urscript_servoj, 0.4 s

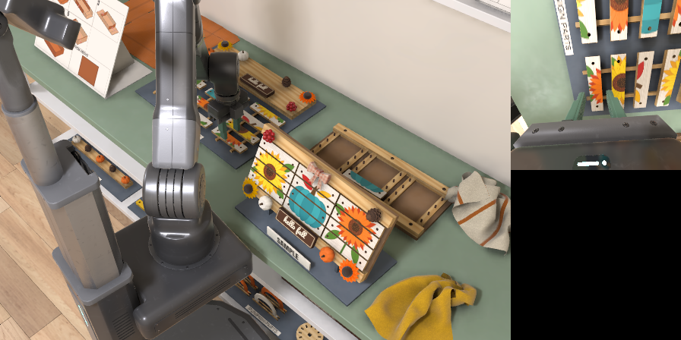R joints -49 45 103 -1 32 133, 386 268 59, 1 0 -100, 99 11 1, 39. Torso joints 494. Base. Camera -300 -776 1229, 40 55 -73, 79 -61 -2
servoj([-0.8466, 0.7828, 1.8061, -0.0128, 0.5498, 2.3212])
rq_move(165)
set_torso([0.494])
set_base([0.000, 0.000, 0.0000])

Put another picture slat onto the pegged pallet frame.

servoj([-0.8455, 0.8436, 1.8036, -0.0145, 0.4916, 2.3217])
